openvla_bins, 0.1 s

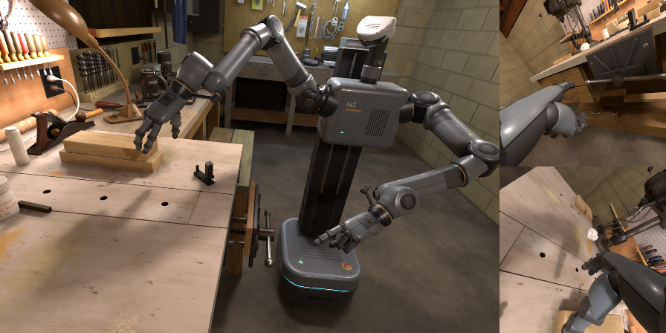R -251 -72 752, -35 75 56, -50 35 -79, 96, tips 17 -13 122, 29 106 123, 6 107 125, -13 40 66. L 241 228 765, -44 78 45, 73 2 68, 16, tips 22 -59 112, 33 -143 96, 6 -40 65, -13 -38 60. Camera 1322, 8 -88 -47

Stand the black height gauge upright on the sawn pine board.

146 129 130 125 139 130 255 128 128 128 128 128 128 128 128 128 128 128 128 128 128 128 128 128 128 42 128 128 128 128 128 128 128 128 128 128 128 128
